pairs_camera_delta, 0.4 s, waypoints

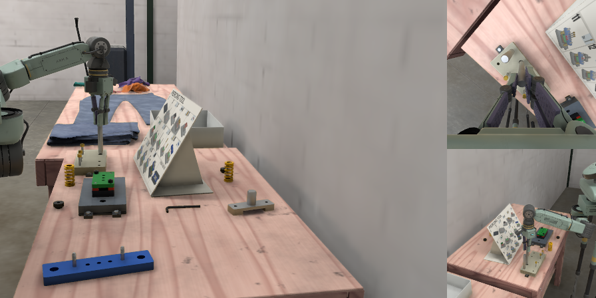R -425 -100 1709, -4 97 25, 88 15 -45, 14. Base. Camera 497, 4 -97 -25

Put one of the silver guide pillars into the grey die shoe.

position x=+43 y=+13 z=-153 grip=-5 | base forward=+0 left=+0 turn_left=+0.0
